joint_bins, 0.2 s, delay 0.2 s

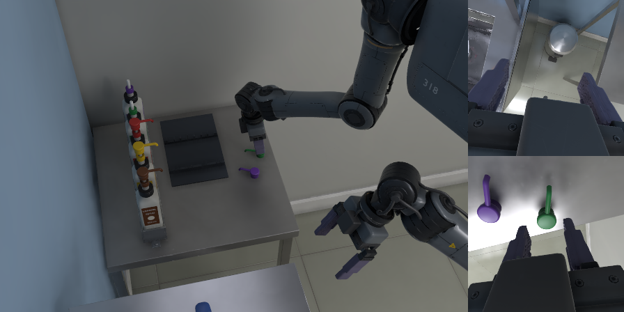R joints -4 -2 67 71 9 -74 -47, 108 -551 819, -13 7 -99, -48 -88 0, 46. L joints 12 19 -57 131 -1 -100 45, 350 -3 1184, 47 -15 -87, -30 -96 0, 94. Torso joints 688. Base. Camera 864 371 2243, -36 -51 -78, -81 58 0

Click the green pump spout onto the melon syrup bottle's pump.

131 134 130 108 125 142 129 124 128 128 128 128 128 128 128 255 128 128 128 128
